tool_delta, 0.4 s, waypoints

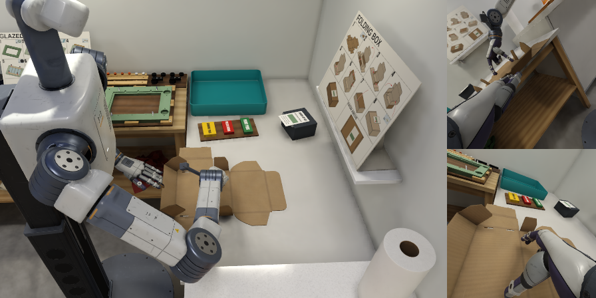R -50 1013 873, -24 96 14, 39 -3 92, 96, tips 15 -12 123, 24 106 124, 7 106 125, -10 40 66, -22 39 60. L -308 1074 921, 29 95 -10, -90 30 32, 30, tips 56 -104 74, 27 -144 97, 5 -154 102, -17 -142 102, -39 -121 88. Base. Camera 1854, 1 68 73, 100 -1 0

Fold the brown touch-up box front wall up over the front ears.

R450528491512525456500t500501500i500500500m500500500r500500500l501500500 L500500501501500500501t501500500i500501499m500500499r500497496l499498497 B500500500
